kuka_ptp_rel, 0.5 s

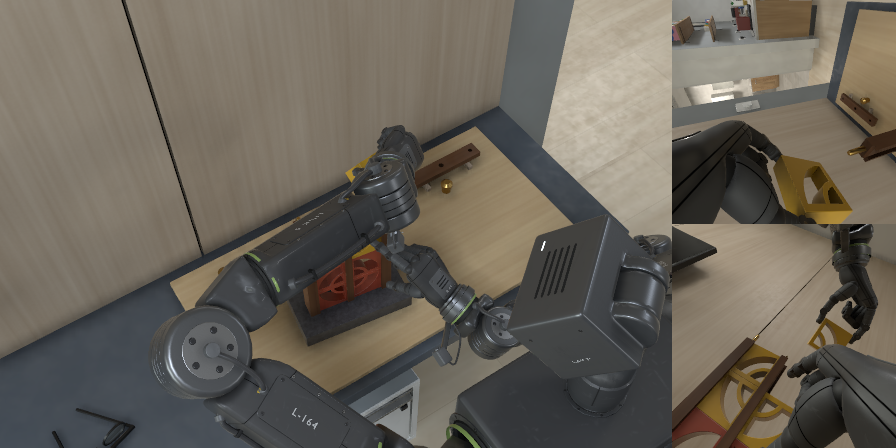R joints 38 33 -81 129 -65 -64 89, 448 23 200, 88 36 -31, 29 12 95, 61, tips 12 -11 103, 13 89 104, 5 36 62, -8 34 55, -18 33 50. L joints 131 35 -103 121 70 -47 3, 495 -1 392, 78 9 -61, -12 99 0, 39, tips 13 -3 104, 12 -72 106, 6 -37 58, -8 -35 51, -18 -34 46. Torso joints 653. Base. Camera -170 422 1304, 53 -27 -80, -52 -85 -5

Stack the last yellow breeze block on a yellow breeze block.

R: PTP_REL {A1 -0.05, A2 0.05, A3 -0.02, A4 -0.04, A5 -0.11, A6 0.02, A7 0.13}
L: PTP_REL {A1 -3.85, A2 8.69, A3 -2.92, A4 3.28, A5 -9.04, A6 13.96, A7 -10.96}
L: GRIP(23.7)
